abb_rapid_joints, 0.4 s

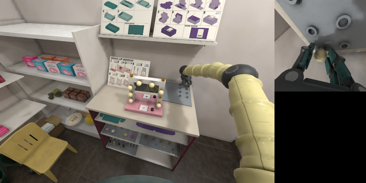R joints 102 23 35 50 96 51 -97, 1072 -463 45, 36 -44 -82, 78 63 0, 43. Torso joints 676. Base. Camera 137 3 676, 78 4 -63, 5 -100 0
MoveAbsJ [101.7,23.3,35.1,49.9,95.5,51.3,-97.1], vmax, fine, tool0;
g_MoveTo 42.8;
Set_torso [676.1];
Set_base [0.0,0.0,0.0];

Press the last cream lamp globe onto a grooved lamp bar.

MoveAbsJ [101.1,23.0,34.9,49.2,95.3,51.1,-97.1], vmax, fine, tool0;
g_MoveTo 2.7;
Set_base [-0.1,0.0,0.0];
